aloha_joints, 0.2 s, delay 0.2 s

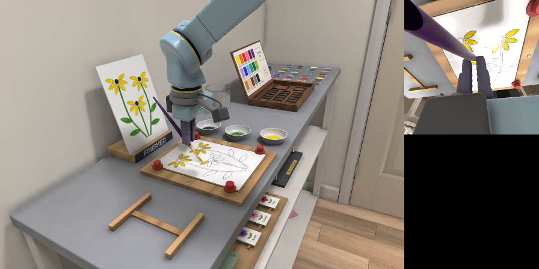R joints -41 55 -39 84 23 60 -25, 637 194 69, 7 -1 -100, 1 -100 1, 7. Torso joints 503. Camera 304 664 355, 48 -76 -44, -86 -51 -5
[-0.723, 0.966, -0.683, 1.457, 0.403, 1.042, -0.431, 0.10, 0.503]

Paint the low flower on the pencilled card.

[-0.739, 0.931, -0.686, 1.512, 0.404, 1.020, -0.435, 0.00, 0.503]
